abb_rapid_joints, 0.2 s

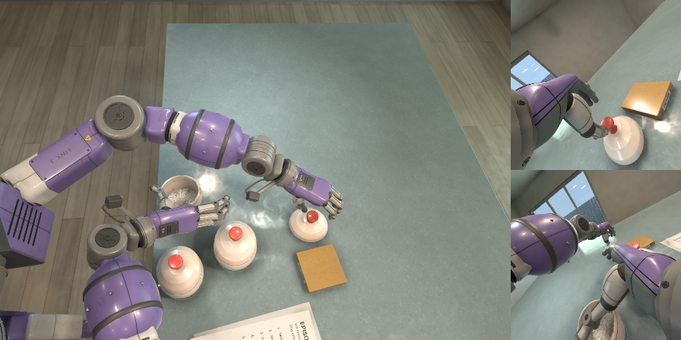R joints 120 -6 -94 107 -159 77 -17, 441 291 160, 22 86 -46, 97 -25 0, 96, tips 15 -36 106, 21 130 107, 4 130 108, -13 131 105. L joints -50 137 66 65 112 -23 -13, 741 249 100, 34 -8 -94, -84 42 -34, 54, tips 15 -12 124, 21 -81 125, 4 -81 125, -12 -82 122. Torso joints 404. Camera 509 -81 862, 10 51 -85, 99 -9 6
T_ROB_R: MoveAbsJ [120.4,-5.7,-94.2,107.1,-158.6,76.5,-17.1], vmax, fine, tool0;
T_ROB_R: g_MoveTo 96.0;
T_ROB_R: Set_thumb [15.1,-36.0,106.5];
T_ROB_R: Set_index [21.1,129.6,107.0];
T_ROB_R: Set_middle [3.8,130.1,108.4];
T_ROB_R: Set_ring [-12.7,130.8,104.9];
T_ROB_L: MoveAbsJ [-49.5,136.9,66.1,65.0,111.7,-22.8,-13.5], vmax, fine, tool0;
T_ROB_L: g_MoveTo 53.9;
T_ROB_L: Set_thumb [15.4,-12.2,124.3];
T_ROB_L: Set_index [20.9,-80.9,124.9];
T_ROB_L: Set_middle [4.1,-81.3,125.1];
T_ROB_L: Set_ring [-12.4,-81.8,121.6];
Set_torso [403.7];

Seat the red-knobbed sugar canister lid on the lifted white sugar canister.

T_ROB_R: Set_middle [3.8,130.0,108.4];
T_ROB_R: Set_ring [-12.6,131.0,104.8];
T_ROB_L: MoveAbsJ [-51.0,136.8,66.5,65.0,112.0,-21.4,-14.1], vmax, fine, tool0;
T_ROB_L: g_MoveTo 46.8;
T_ROB_L: Set_thumb [15.4,-15.3,124.3];
T_ROB_L: Set_index [21.0,-77.3,124.9];
T_ROB_L: Set_middle [3.6,-79.0,125.1];
T_ROB_L: Set_ring [-12.4,-78.0,121.6];
